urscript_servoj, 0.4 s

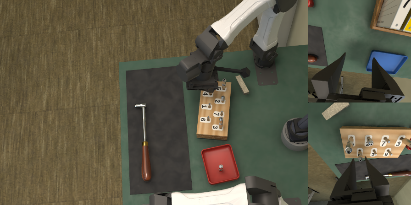R joints 32 -5 115 62 95 29, 264 -166 93, 17 1 -99, -4 100 0, 30. L joints 1 23 80 76 91 -1, 396 297 104, 1 1 -100, 3 100 1, 75. Camera 363 602 1553, 6 -45 -89, -99 6 -9
servoj([0.5512, -0.0960, 2.0113, 1.0773, 1.6522, 0.5073]) # right
rq_move(154) # right
servoj([0.0144, 0.4064, 1.3973, 1.3249, 1.5799, -0.0122]) # left
rq_move(0) # left

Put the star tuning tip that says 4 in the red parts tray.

servoj([0.5564, -0.0787, 2.0727, 0.9932, 1.6522, 0.5095]) # right
rq_move(155) # right
